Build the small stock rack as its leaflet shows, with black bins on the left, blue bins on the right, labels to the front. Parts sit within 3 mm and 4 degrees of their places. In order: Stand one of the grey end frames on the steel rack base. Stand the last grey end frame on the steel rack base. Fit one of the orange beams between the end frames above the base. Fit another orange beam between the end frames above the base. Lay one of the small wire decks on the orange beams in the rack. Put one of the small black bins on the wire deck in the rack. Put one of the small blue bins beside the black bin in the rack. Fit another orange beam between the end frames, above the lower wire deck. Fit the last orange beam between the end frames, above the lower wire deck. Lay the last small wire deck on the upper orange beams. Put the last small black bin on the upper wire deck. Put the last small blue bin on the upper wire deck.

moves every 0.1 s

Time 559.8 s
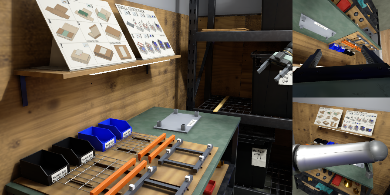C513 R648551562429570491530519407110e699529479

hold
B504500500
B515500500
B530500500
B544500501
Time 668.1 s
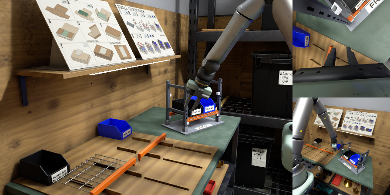C513 R548587540465592518593536496028e612465487

R462504460485503498500
R463505462484503498500
R463506462483503498500
R465507466482504498500
R467508469482504498500
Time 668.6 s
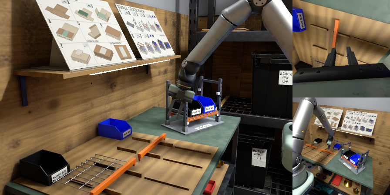C513 R527590518469595490594528479028e599472484

R470509472482504498500
R471509474482505497500
R472509478483506497500
R473510480483506498500
R475510483483506498500
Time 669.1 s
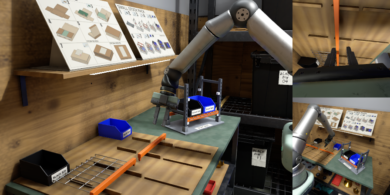C513 R511595505472588462592513463028e586485490

R476510486484506498500
R480509489487505498500
R487507493490504499500
R493503495494503500500
hold
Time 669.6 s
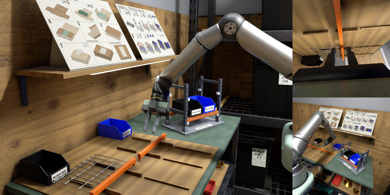C513 R502599499471579446588501453028e580495496

R499500500500500500500
hold
hold
R500505500
R500512500
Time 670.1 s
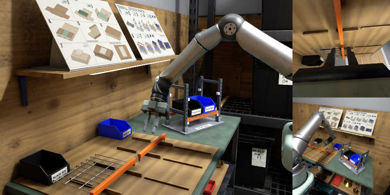C513 R502600499471579446588501453028e579495496

R500520499
R501527499
R501527500
R500523500499500499500
R500517500
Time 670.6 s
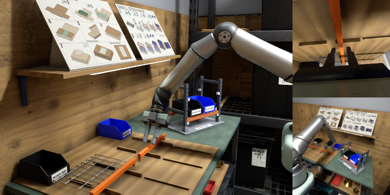C513 R502612499471579446588500453028e575503499

R500513500500500500500
R500508500
hold
hold
R501500501500500500472
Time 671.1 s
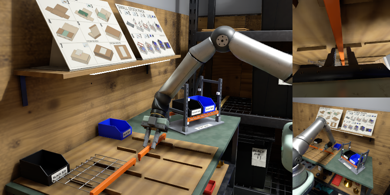C513 R502616499471579446588500453028e574506500

hold
R500500500
hold
R500498500
R500491500
R501481500
